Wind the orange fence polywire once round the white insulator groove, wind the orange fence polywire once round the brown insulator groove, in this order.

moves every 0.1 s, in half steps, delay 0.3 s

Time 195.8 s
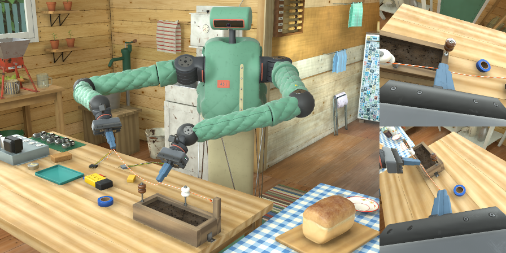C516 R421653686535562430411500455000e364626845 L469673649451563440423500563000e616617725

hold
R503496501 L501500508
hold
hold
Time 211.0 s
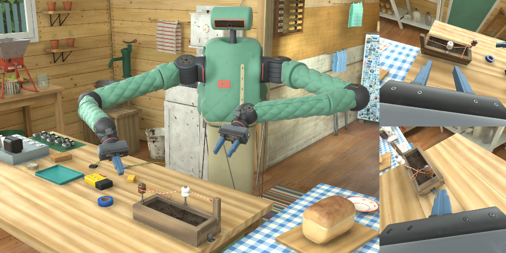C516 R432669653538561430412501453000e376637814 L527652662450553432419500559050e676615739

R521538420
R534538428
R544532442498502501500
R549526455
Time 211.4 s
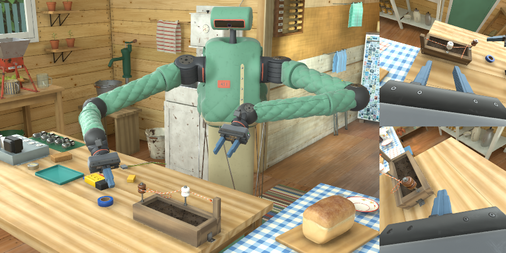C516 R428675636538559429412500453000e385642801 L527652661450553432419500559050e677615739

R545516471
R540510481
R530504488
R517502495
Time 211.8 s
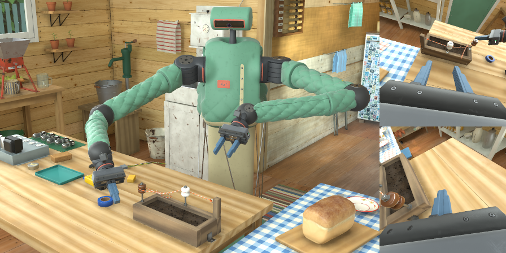C516 R436683622538558428412500453000e397648787 L527652662450553432419500559050e677615740

R510502499
hold
R503500501
hold
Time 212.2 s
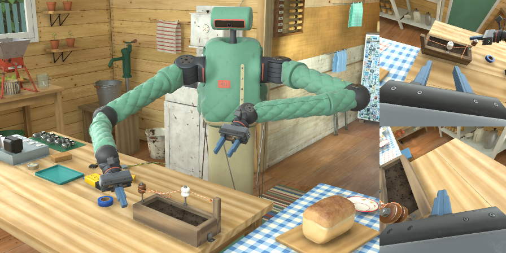C516 R441684619538558428411500454000e399648785 L528651662450553432419500559050e677615740

hold
hold
R505498503
R505498503
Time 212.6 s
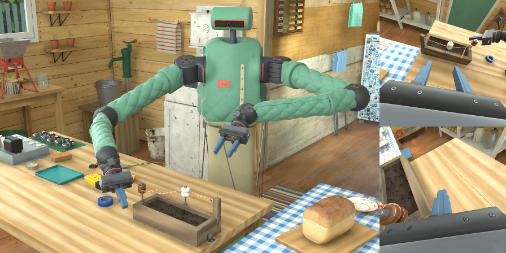C516 R442685619538558428411500454000e399648784 L527652661450553432419500559050e677615739

hold
hold
R501482502500504500500
R501462504502510499500
R505442509504514501500
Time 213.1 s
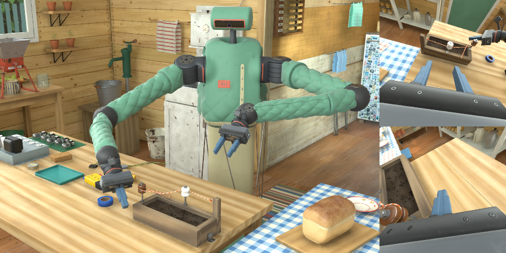C516 R442685619538558428411500454000e399648784 L527652662450553432419500559050e677615739

R511428515505518503536
R522424524505522503500
R534426535504524501500
R548438544504524501500
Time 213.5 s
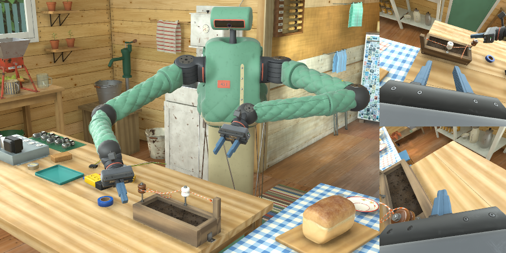C516 R442678619533559426409501459000e397644785 L527652661450553432419500559050e677615739

R554452550504524501500
R563470551504524501500
R565486553504522501500e508502491
R569504551504522501500
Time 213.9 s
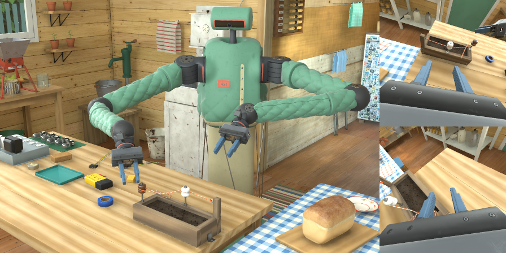C516 R448663626520562424403501475036e393637787 L528651662450553432419500559050e677615740

R571514551503524501500
R570532547503524501500
R562544537501524502500
R552556525501522502500
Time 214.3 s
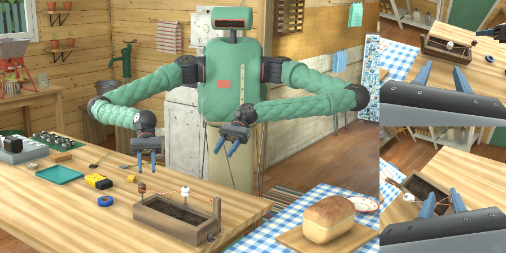C516 R463659638504564423400501495036e394638786 L527652661450553432419500559050e676615739

R538556515501518502500
R523546507500514500500
R515532501500510500500
R507518502
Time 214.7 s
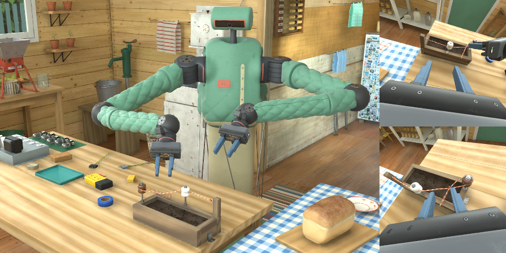C516 R475669645491564424401500512036e400646782 L527652662450553432419500559050e676615739

hold
R503498501
hold
hold
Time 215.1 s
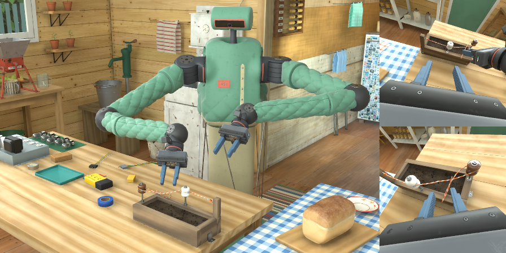C516 R477675645486564425402500518036e402649781 L527652661450553432419500559050e676615739

hold
R501500502
R501502502
R503502501
hold
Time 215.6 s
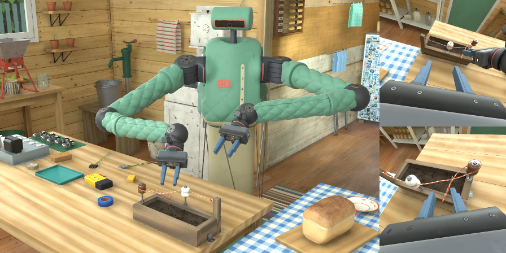C516 R477675645487564425402500518036e402649781 L527652662450553432419500559050e676615739

hold
hold
R498514494
R496528487
R497538484e513514494
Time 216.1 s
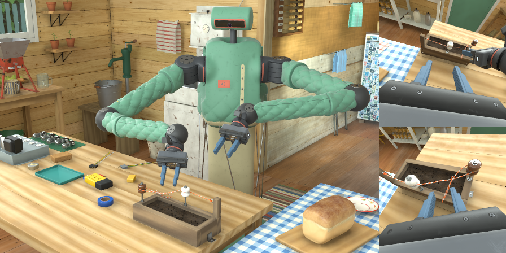C516 R478675645487565425402500518036e403649781 L527652662450553432419500559050e676615739

R498536488e513514494
R498530494e511516496
R502524499e510514497
R503512501
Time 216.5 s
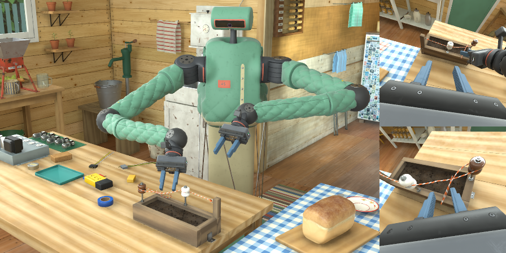C516 R477681642487565425402500518036e404651780 L527652661450553432419500559050e676615739

hold
R501500502
R501500502500500500464
hold
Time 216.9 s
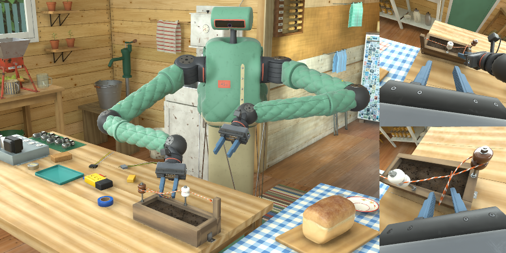C516 R476686641487565425402500518036e404652780 L527652662450553432419500559050e676615739

hold
hold
hold
hold
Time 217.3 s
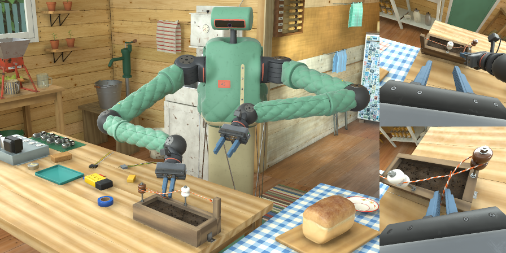C516 R476686641487565425402500518003e404652781 L527652662450553432419500559050e676615739

R504492505
R504478511498498501500
R502468518498496501500
R499466523500496500500
R498466526500494500500
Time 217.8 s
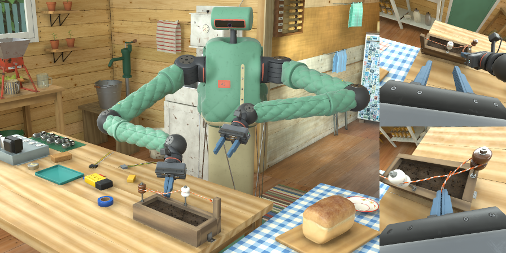C516 R476684642487564425402500518001e404652781 L527652661450553432419500559050e676615739

R498466532500492500500
R493472536500492500500
R491480537498494501500
R489492533498494501500
